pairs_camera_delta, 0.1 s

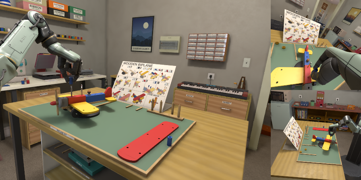R -295 -52 784, -8 93 35, 98 0 21, 1, tips 19 42 148, 21 70 150, 8 54 76, -13 51 67. Base. Camera 332, 5 -97 -22

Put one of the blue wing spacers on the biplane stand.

position x=+0 y=+3 z=+1 rotation rx=+0.7 ry=+0.2 rz=-0.9 grip=-1 thumb thumb_x=+1 thumb_y=+9 thumb_z=-3 index index_x=+2 index_y=-9 index_z=-3 middle middle_x=+0 middle_y=+0 middle_z=+0 ring ring_x=+0 ring_y=+0 ring_z=+0 | base forward=+0 left=+0 turn_left=+0.0
